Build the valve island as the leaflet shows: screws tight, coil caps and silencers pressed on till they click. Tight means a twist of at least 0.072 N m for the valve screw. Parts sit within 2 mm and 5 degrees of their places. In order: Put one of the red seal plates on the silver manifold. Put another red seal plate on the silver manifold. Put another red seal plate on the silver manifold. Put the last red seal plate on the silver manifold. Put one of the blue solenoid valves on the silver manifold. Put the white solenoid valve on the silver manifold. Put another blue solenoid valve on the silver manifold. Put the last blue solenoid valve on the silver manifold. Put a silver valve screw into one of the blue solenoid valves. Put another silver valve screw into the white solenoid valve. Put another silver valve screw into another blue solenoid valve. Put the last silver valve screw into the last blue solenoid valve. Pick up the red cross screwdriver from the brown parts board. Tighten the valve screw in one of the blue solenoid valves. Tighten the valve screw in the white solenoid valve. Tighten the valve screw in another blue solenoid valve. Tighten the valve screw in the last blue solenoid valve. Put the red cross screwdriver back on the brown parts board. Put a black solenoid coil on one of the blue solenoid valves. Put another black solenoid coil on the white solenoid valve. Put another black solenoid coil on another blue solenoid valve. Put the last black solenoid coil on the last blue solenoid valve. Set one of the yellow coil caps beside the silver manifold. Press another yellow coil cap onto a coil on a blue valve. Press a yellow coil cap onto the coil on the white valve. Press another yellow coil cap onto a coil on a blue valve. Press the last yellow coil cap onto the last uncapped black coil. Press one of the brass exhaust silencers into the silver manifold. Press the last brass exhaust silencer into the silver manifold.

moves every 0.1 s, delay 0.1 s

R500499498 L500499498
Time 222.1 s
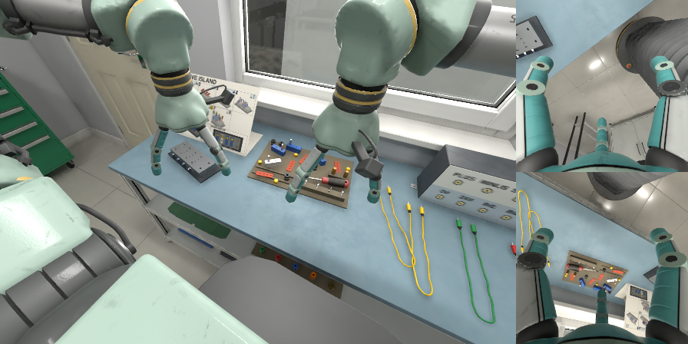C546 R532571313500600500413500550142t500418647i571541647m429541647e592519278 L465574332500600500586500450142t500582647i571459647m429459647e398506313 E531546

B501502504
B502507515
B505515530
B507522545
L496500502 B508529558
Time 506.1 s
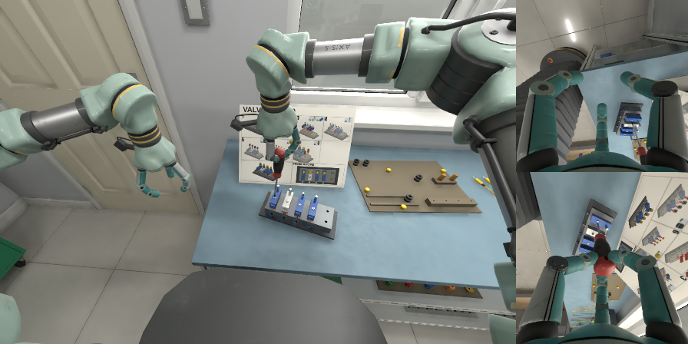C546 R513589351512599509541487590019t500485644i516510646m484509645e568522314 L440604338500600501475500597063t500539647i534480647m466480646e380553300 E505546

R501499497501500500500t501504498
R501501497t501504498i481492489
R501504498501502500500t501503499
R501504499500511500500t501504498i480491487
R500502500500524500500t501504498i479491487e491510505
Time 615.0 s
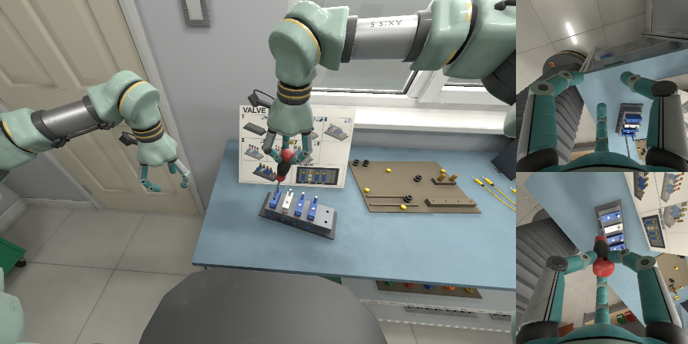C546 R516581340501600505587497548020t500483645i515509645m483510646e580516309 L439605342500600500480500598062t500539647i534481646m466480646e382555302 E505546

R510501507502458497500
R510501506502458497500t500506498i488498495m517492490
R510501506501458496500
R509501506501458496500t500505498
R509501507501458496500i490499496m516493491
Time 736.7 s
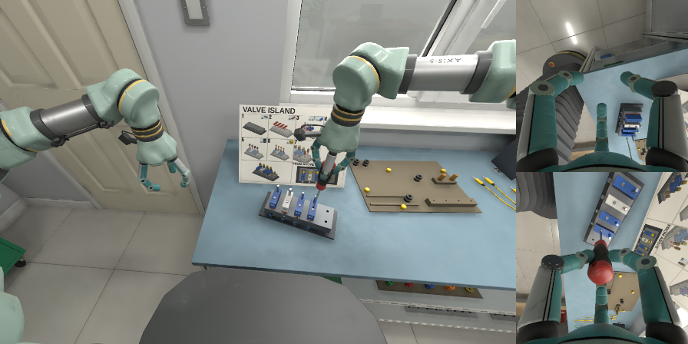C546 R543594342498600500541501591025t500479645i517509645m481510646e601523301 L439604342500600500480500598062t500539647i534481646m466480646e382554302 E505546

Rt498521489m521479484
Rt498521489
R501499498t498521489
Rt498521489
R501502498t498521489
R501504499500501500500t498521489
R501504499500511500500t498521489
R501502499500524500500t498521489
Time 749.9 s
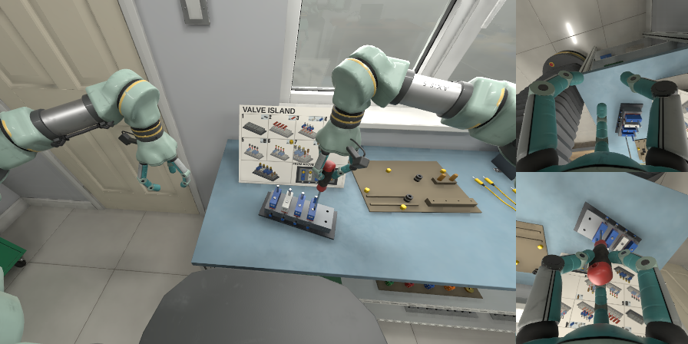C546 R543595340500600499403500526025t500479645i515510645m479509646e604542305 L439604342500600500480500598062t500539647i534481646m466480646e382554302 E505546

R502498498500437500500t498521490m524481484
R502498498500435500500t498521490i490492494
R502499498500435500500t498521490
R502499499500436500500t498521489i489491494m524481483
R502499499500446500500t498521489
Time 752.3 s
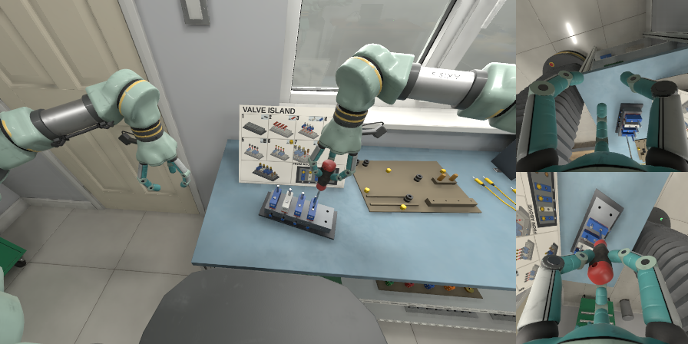C546 R544594340498600499465498406025t500479645i516509645m481510646e605534303 L439604342500600500480500598062t500539647i534481646m466480646e382554302 E505546

Rt498520490
Rt498520490
Rt498520490
R500499500499500500500t498520490
R500502500t498520490
R500505499t498520490
R501504498500501500500t498520490
R501501498500503500500t498520490
Rt498520490i489491494
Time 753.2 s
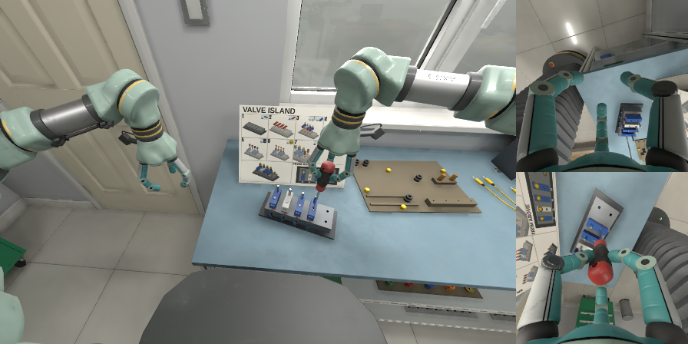C546 R544595340498600498465497406025t500479645i516509645m481510646e605535303 L439604342500600500480500598062t500539647i534481646m466480646e382554302 E505546

Rt498520490
Rt498520490
R500500499t498520490
Rt498520490
R500500499500502500500t498520490
R501500499500511500500t498520490
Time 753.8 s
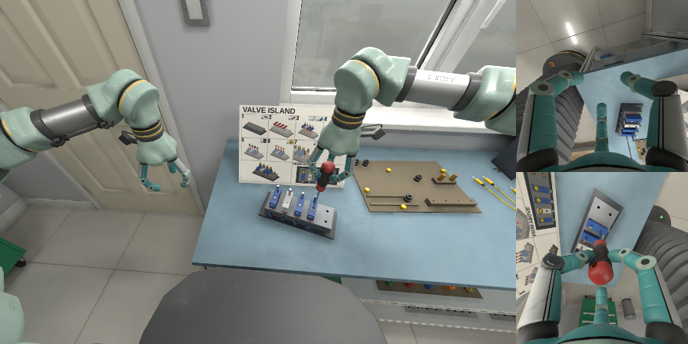C546 R544595340498600498462497407025t500479645i517509645m481510646e605535303 L439604342500600500480500598062t500539647i534481646m466480646e382554302 E505546

R501500498500522500500t498520490
R501500498500530500500t498520490
R500500498500534500500t498520490
R500500498500535500500t498520490m523480482
R500500498500536500500t498520490i486494493m521478482
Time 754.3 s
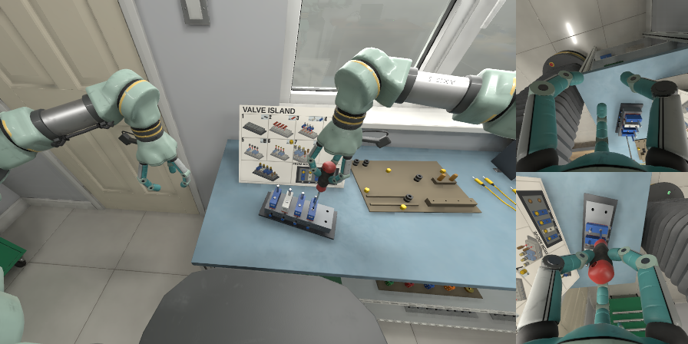C546 R544595340498600499431498428025t500479645i519507646m484512646e605537303 L439604342500600500480500598062t500539647i534481646m466480646e382554302 E505546

R500500498500536500500t499520490i484496493m520477483
R500500498500534500500t499520490m518476484
R500500498500527500500t499520490i483497493
R501500498500520500500
R501500499500515500500t499520490i483498493m517475484
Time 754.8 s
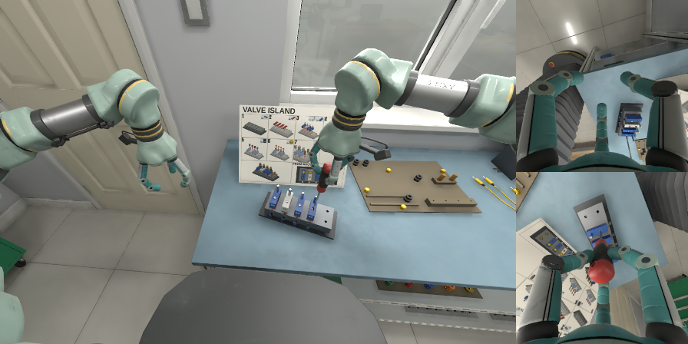C546 R544596340498600500405498469025t500479645i520507646m485512645e605539304 L439604342500600500480500598062t500539647i534481646m466480646e382554302 E505546

R501499499500499500500
hold
hold
R500499499
Rt499520490i483498493m517475484
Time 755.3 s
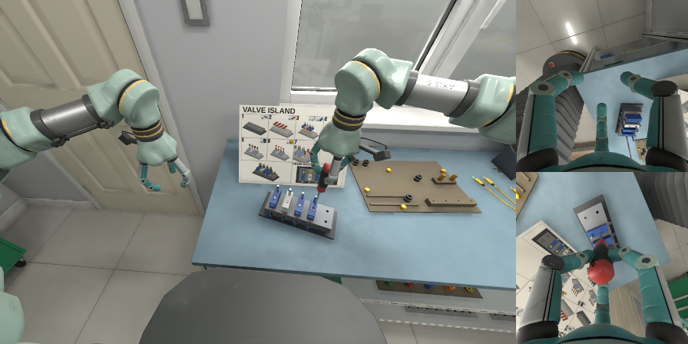C546 R544595340498600500405498470025t500479645i519508646m484512645e605540304 L439604342500600500480500598062t500539647i534481646m466480646e382554302 E505546

R500499499500499500500
R501498499500488500500
R501497499500474500500
R501496499501474500500
R500494498
R500494498t499520490i487494494m522479484
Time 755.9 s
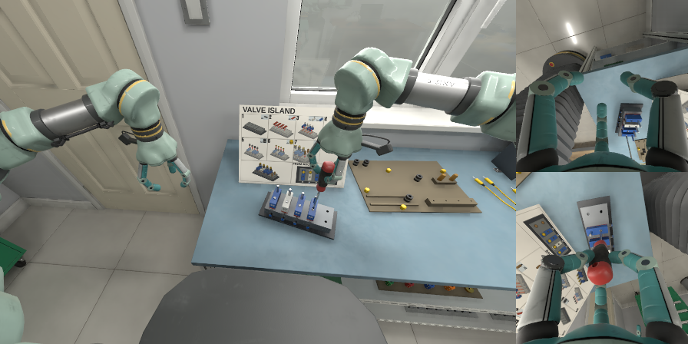C546 R544595340498600499416498446025t500479645i514511645m479508646e605538303 L439604342500600500480500598062t500539647i534481646m466480646e382554302 E505546

Rt499520490i489493494
R501498499500500500500t499520490i491492495m525481484
Rt499520490m525482483
Rt498520490i491492495
R500498499t498520490
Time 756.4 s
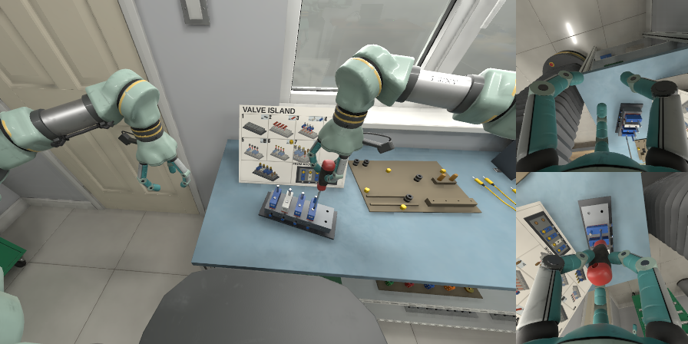C546 R544594340498600500416498445025t500479645i514511645m478508646e605537303 L439604342500600500480500598062t500539647i534481646m466480646e382554302 E505546

R500488498t498520490i491491494m525482483
R499476498t498520490
R490467493t498520490m526482483
R477465486t498520490m526481482
R463470478t498520490
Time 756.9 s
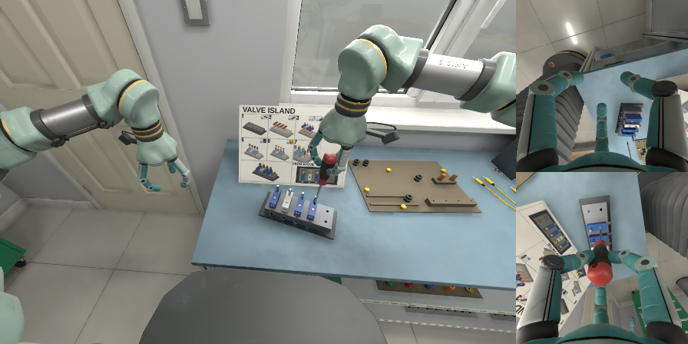C546 R542586339498600500416498445025t500479645i515510645m479509646e604533303 L439604342499600500480500598062t500539647i534481646m466480646e382554302 E505546

R456475474501500501500t498520490
R460482476t498520490m525481483
R469486481t498520490i490491494
R483492488t498520490
R493496494t498520490m526481482
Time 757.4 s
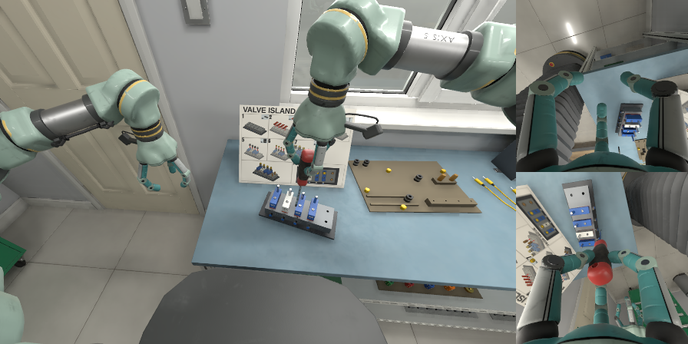C546 R525577330498600501416499445025t500479645i515510645m480509646e594527307 L439604342500600500480500598062t500539647i534481646m466480646e382554302 E505546

Rt498520490
Rt498520490
Rt498520490
Rt498520490
Rt498520490i489491494m525481482 B500496499
Rt498520490 B501486496
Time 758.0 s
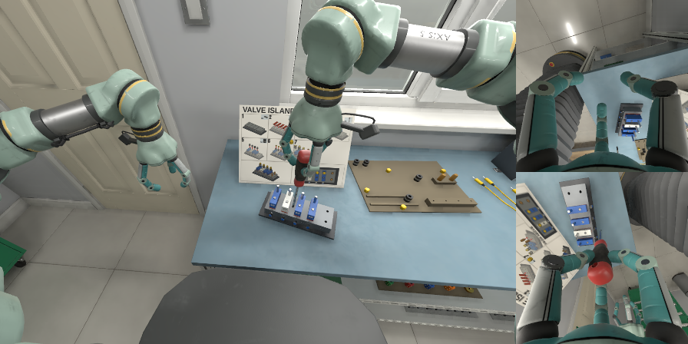C546 R524577329497600500416498445025t500479645i516510645m480510646e592526308 L439604342500600500480500598062t500539647i534481646m466480646e382554302 E505546

Rt498520490 B502474493
Rt498520490 B502463490
Rt498520490 B502453487
Rt498520490 B503444485
Rt498520490 B504438484
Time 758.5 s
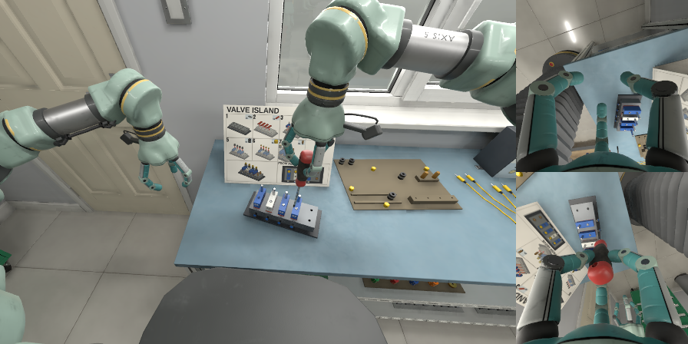C546 R526577329498600500416498445025t500479645i516509645m481510646e595527307 L440604342500600500481500598062t500539647i534481646m466480646e384554303 E505546

Rt498520490 B503434483
Rt498520490 B503431481
Rt498520490 B503431481
Rt498520490 B504433482
Rt498520490 B503437483
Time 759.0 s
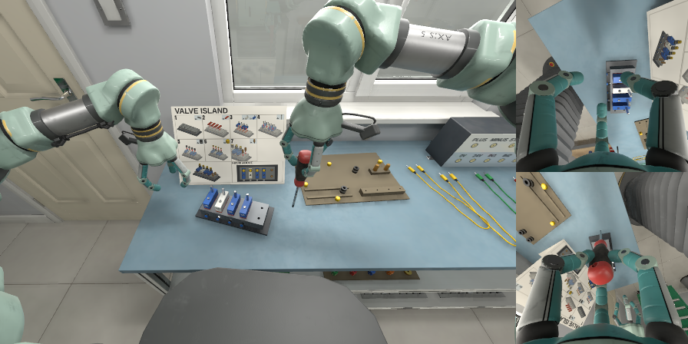C546 R525577329497600500416498445025t500479645i516509645m481510646e593526307 L439604342500600500480500598062t500539647i534481646m466480646e382554302 E505546

Rt498520490 B503442484
Rt498520490 B503451486
Rt498520490 B502461489
Rt498520490 B501472492
Rt498520490 B501483496
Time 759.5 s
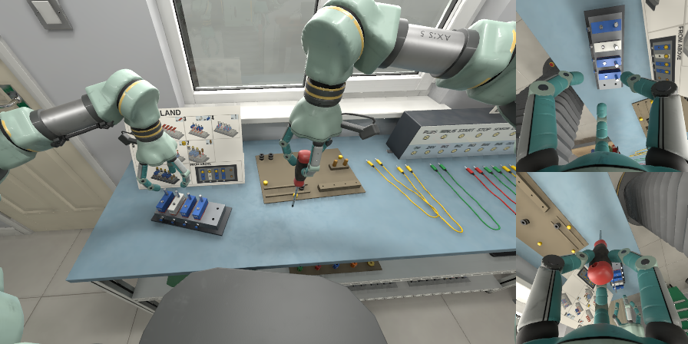C546 R524577329497600501416498445025t500479645i516509645m481510646e593526307 L438604342499600500480500598062t500539647i534481646m466480646e382554302 E505546

Rt498520490 B501492498
Rt498520490 B502491498
Rt498520490 B504482495
Rt498520490 B507470492
Rt498520490 B509459489
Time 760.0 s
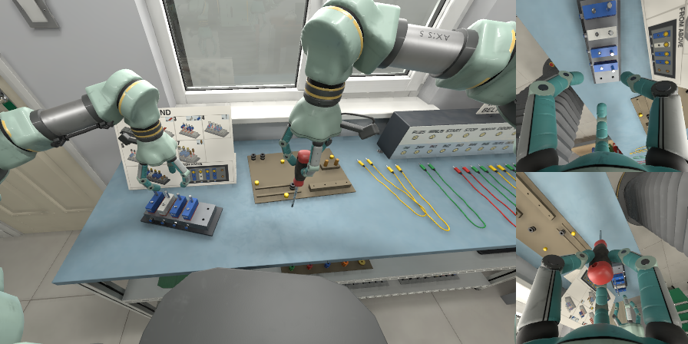C546 R525576329498600501416499445025t500479645i516509645m481510646e595526308 L440605342500600500480500598062t500539647i534481646m466480646e385554303 E505546

Rt498520490 B511449486
Rt498520490 B512441484
Rt498520490 B513436482
Rt498520490 B513434482
Rt498520490m524480482 B514433481
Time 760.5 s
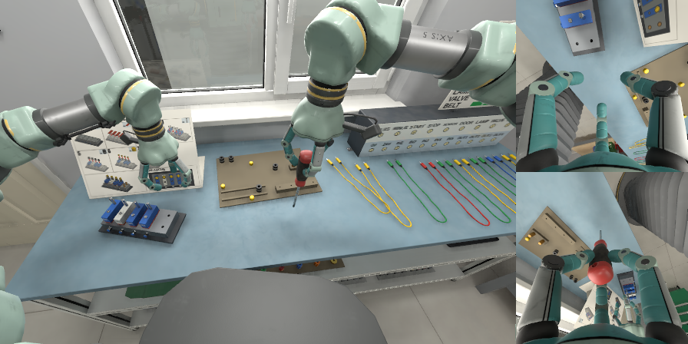C546 R525577329497600500416498445025t500479645i516509645m481510646e593527307 L440604342499600500480500598062t500539647i534481646m466480646e382554302 E505546

Rt498520490 B514433481
Rt498520490 B513435482
Rt498520490 B512441484
Rt498520490 B511448485
Rt498520490 B509456487
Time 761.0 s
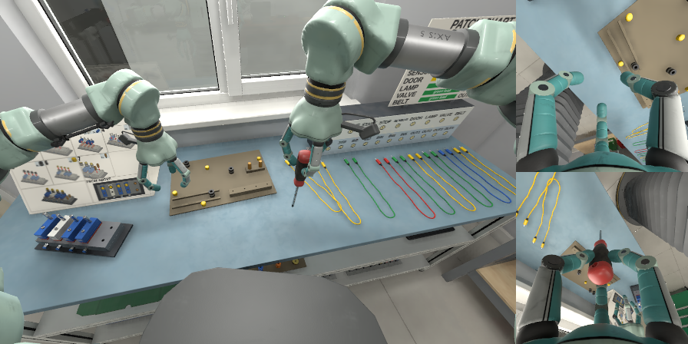C546 R524577329497600500416498445025t500479645i516509645m481510646e591526307 L439604342499600500480500598062t500539647i534481646m466480646e381554302 E505546

Rt498520490 B507466491
Rt498520490 B505478494
Rt498520490 B502490497
Rt498520490
Rt498520490
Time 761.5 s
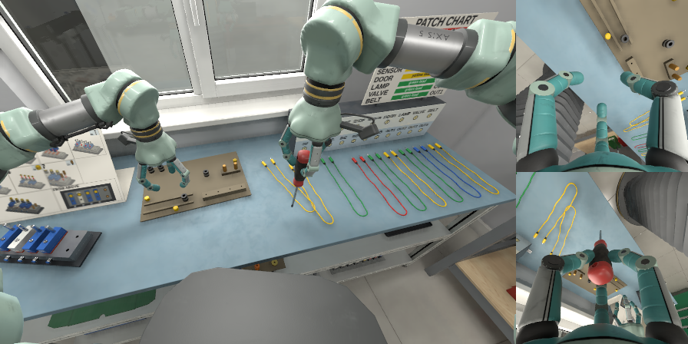C546 R523577329497600500416498445025t500479645i516509645m481510646e590526308 L438604342499600500480500598062t500539647i534481646m466480646e380554302 E505546

Rt498520490
Rt498520490
Rt498520490
Rt498520490
Rt498520490
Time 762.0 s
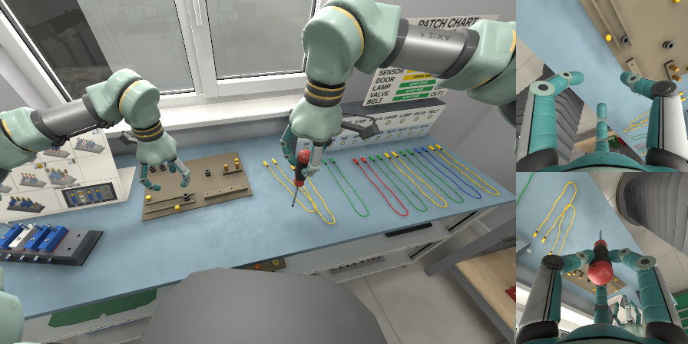C546 R524577329497600500416498445025t500479645i516509645m481510646e593526308 L439604342500600500480500598062t500539647i534481646m466480646e382554302 E505546

Rt498520490
Rt498520490i488492493
Rt498520490
Rt498520490
R501500499500499501500t498520491m524480483 Lt500499500
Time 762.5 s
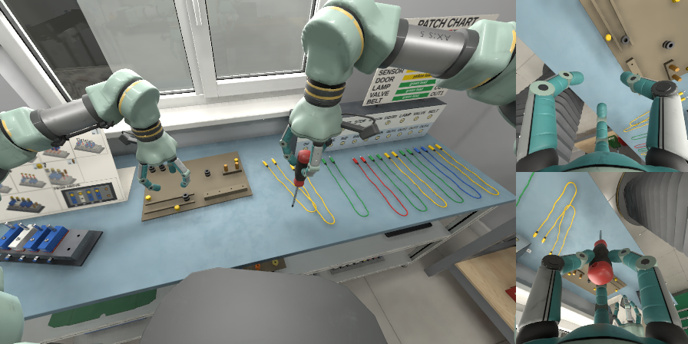C546 R524577329498600500416498445025t500479645i516509645m481510646e593526308 L439604342500600500480500598062t500539647i534481646m466480646e382554302 E505546

R499502499500497504500t498520491 Lt500495499i495503499m505503499
R497506499501494507500t498520490 Lt500499500i500501500m500501500
R494509499502490511500t498521489i488492494m524480482 Lt500496499i496503499m504503499
R493512499503488513500t498521489 Lt500499501i500500501m500500501
R492513499503487515500t498521490 Lt500498500i497501500m503501500
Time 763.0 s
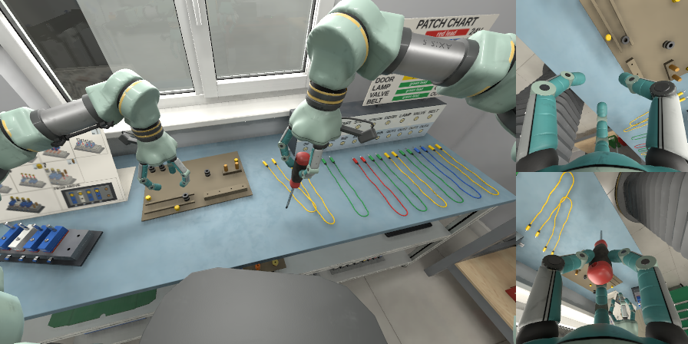C546 R523578329492600501419494441025t500479646i516509645m481510646e595531308 L439604342500600500480500598057t500536646i532482646m468482646e382554302 E505546

R493513500503488515500t498520490m523480483 L503498498500501499500t500501501i500499501m500500501
R492513500504488515500t498520490 L508497497500502495500t500501500
R492513500505488515500t498520490m524480483 L515496495500503491500
R491513499506487514500t498520489m524480482 L522495492499505486500
R492513499506488514500t498520489 L526495491499506484500
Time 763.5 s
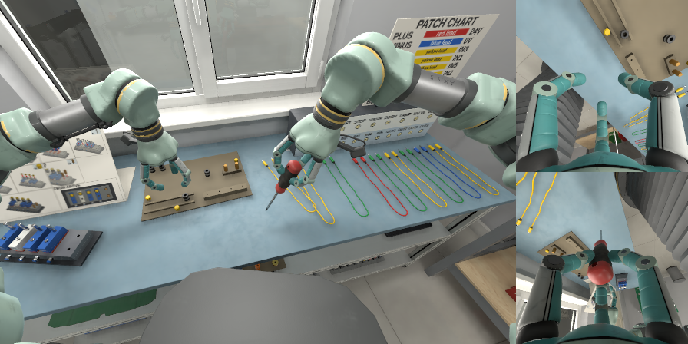C546 R518585330467594502437480425025t500479646i516509646m481510646e602544306 L441604342505600500482501598055t500536647i530482647m469482647e382556302 E505546

R491513499507488514500t498520490 L529495490500507482500
R492514499507489515500t498520490m523480483 L529495490500507481500
R491514500508489515500t498520490 L530496490500507481500
R492514500508489515500t498520490 L529495491501506481500
R491513500509490514500t498520490 L530495490501506481500
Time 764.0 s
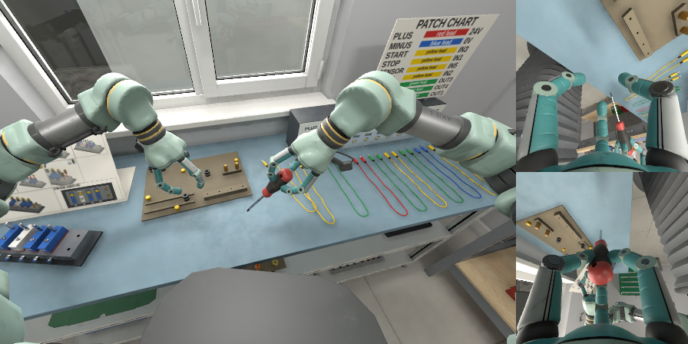C546 R513591330448586503456476413025t500479645i516509646m481510646e608559303 L453602338529596498493505600055t500536647i531482647m469482647e380563300 E505546

R491515499509490514500t498520490 L529495490502506481500
R489516499509491513500t498520490 L529496490502506481500
R488518499508493511500t498520490 L531496490502506481500
R486519500t498520490 L534495490502505483500
R487518500502499503500t498520490 L535494489502503487500
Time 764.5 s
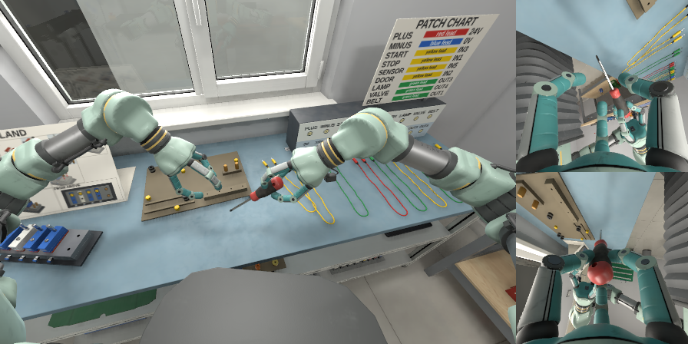C546 R508599330430571504476482405025t500479645i516509646m481510646e611573298 L469600334557582495505502600055t500536647i531482647m469482647e380573298 E505546

R491511500t498520490 L533494490
Rt498520490 L526495491
Rt498520490 L515497494
Rt498520490 L506498497
Rt498520490
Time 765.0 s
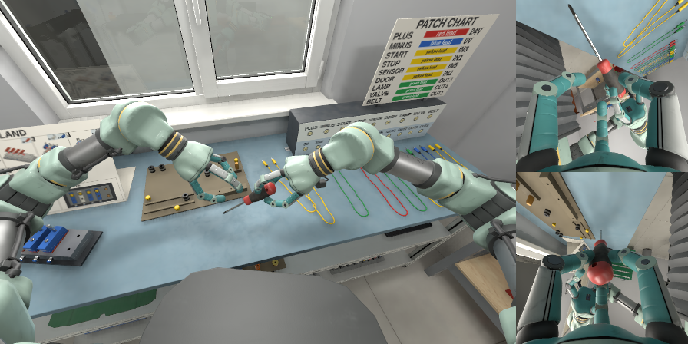C546 R504604331428569504478483404025t500479645i516509646m481510646e609578299 L482598330566575495508500600055t500536647i531482647m469482647e385578301 E505546

Rt498520490
Rt498520490
Rt498520490
Rt498520490
Rt498520490
Rt498520490
Rt498520490
Rt498520490
Rt498520490 L500499499
Rt498520490
Rt498520490
Rt498520490
